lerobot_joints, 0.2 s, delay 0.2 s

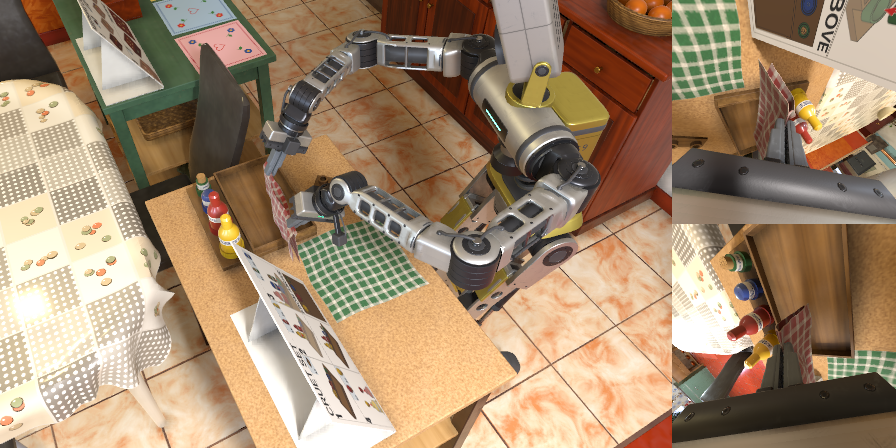R joints 80 36 -75 87 65 -73 133, 601 -146 172, 49 15 -86, -86 -10 -50, 3. L joints 93 29 -96 90 -107 52 -22, 584 33 175, 51 -35 -78, 85 10 51, 2. Torso joints 372. Base. Camera 708 842 1181, -17 -60 -78, -96 26 0
{"right_j1.pos": 80.4, "right_j2.pos": 35.9, "right_j3.pos": -74.7, "right_j4.pos": 87.0, "right_j5.pos": 65.3, "right_j6.pos": -73.0, "right_j7.pos": 132.6, "right_grip.pos": 2, "left_j1.pos": 93.3, "left_j2.pos": 28.8, "left_j3.pos": -96.0, "left_j4.pos": 89.8, "left_j5.pos": -107.3, "left_j6.pos": 51.9, "left_j7.pos": -21.9, "left_grip.pos": 2, "t1.pos": 371.9, "forward.pos": 0.0, "left.pos": 0.0, "turn_left.pos": 0.0}

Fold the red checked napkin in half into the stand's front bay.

{"right_j1.pos": 76.0, "right_j2.pos": 43.2, "right_j3.pos": -70.5, "right_j4.pos": 78.0, "right_j5.pos": 67.7, "right_j6.pos": -57.8, "right_j7.pos": 112.3, "right_grip.pos": 5, "left_j1.pos": 91.3, "left_j2.pos": 10.5, "left_j3.pos": -97.9, "left_j4.pos": 75.1, "left_j5.pos": -124.4, "left_j6.pos": 50.8, "left_j7.pos": -8.7, "left_grip.pos": 0, "t1.pos": 372.1, "forward.pos": 0.0, "left.pos": 0.0, "turn_left.pos": 0.0}
